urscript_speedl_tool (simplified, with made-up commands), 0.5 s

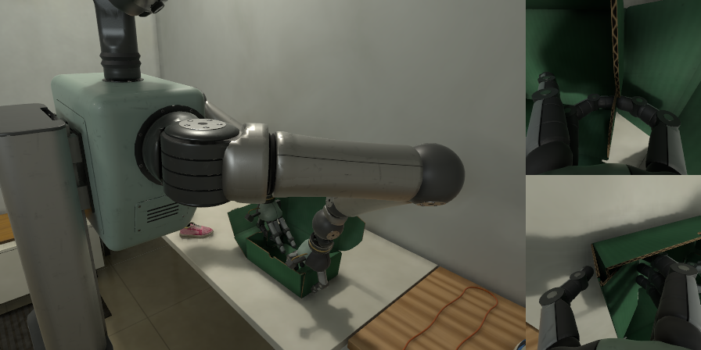R 139 654 827, -13 94 31, -58 -33 75, 64, tips 0 -39 145, 23 44 146, 0 43 146, -23 42 146. L 44 668 1043, 13 99 -8, -62 15 77, 0, tips 0 12 128, 23 -87 141, 0 -4 130, -23 -89 140. Base. Camera 702, 1 38 93, 100 -2 0

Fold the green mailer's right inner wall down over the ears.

right: speedl(in_tool([-0.006, 0.001, 0.010, 0.02, -0.01, -0.07]), a=5)
right: rq_move(140)
right: set_thumb([0.000, 0.013, 0.000])
right: set_index([0.000, 0.001, -0.001])
right: set_middle([0.000, 0.002, 0.001])
right: set_ring([0.000, 0.000, 0.000])
left: speedl(in_tool([0.000, 0.000, 0.000, 0.00, 0.00, 0.00]), a=5)
left: rq_move(255)
left: set_thumb([0.000, 0.000, 0.000])
left: set_index([0.000, 0.000, 0.000])
left: set_middle([0.000, 0.000, 0.000])
left: set_ring([0.000, 0.000, 0.000])
set_base([0.000, 0.000, 0.000])
